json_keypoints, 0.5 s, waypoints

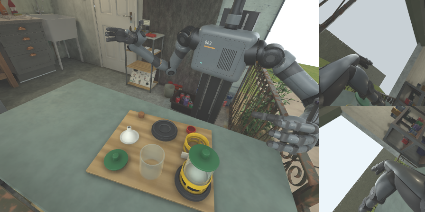R 431 -395 1134, 69 72 11, 71 -69 13, 96, tips 17 -13 122, 29 106 124, 6 107 125, -18 107 121. L 573 252 1072, 29 -96 -1, -88 -26 -39, 96, tips 17 13 122, 29 -106 124, 6 -107 125, -18 -107 121. Camera 947 170 1286, -69 -41 -60, -57 82 9
{"right": {"points": [349.2, -481.7, 1120.7, 390.4, -355.0, 1126.0, 472.6, -435.5, 1141.0], "thumb": [16.8, -12.7, 121.9], "index": [29.1, 105.9, 123.5], "middle": [5.6, 107.0, 124.6], "ring": [-18.0, 106.8, 121.1]}, "left": {"points": [538.5, 367.1, 1074.0, 522.0, 237.1, 1049.7, 624.4, 267.4, 1094.9], "thumb": [16.8, 12.6, 122.0], "index": [29.1, -105.9, 123.5], "middle": [5.6, -106.9, 124.6], "ring": [-18.0, -107.0, 121.0]}}

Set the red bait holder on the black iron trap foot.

{"right": {"points": [349.2, -481.7, 1120.7, 397.9, -362.3, 1127.4, 465.1, -428.2, 1139.7], "index": [29.1, 104.9, 123.5], "middle": [5.6, 46.3, 88.7], "ring": [-12.8, 42.0, 89.4]}}
